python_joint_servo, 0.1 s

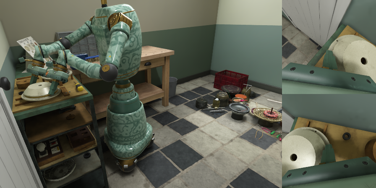R joints 72 -2 -74 66 63 -84 -120, 604 84 884, 47 19 -86, 48 -87 7, 0. L joints 41 36 -50 117 56 -127 -55, 511 243 878, 54 30 -78, 51 -86 1, 0. Torso joints 311. Base. Camera 487 1223 1237, -42 -80 -42, -87 49 -5
right.servo_j([1.254, -0.036, -1.286, 1.155, 1.092, -1.471, -2.086])
right.gripper.move(0.000)
left.servo_j([0.718, 0.630, -0.871, 2.043, 0.973, -2.217, -0.968])
left.gripper.move(0.000)
torso.move(0.311)
base.move(0.000, 0.000, 0.000)

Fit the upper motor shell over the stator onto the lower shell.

right.servo_j([1.277, -0.019, -1.261, 1.237, 1.148, -1.547, -2.026])
left.servo_j([0.743, 0.606, -0.829, 2.087, 1.064, -2.309, -0.938])
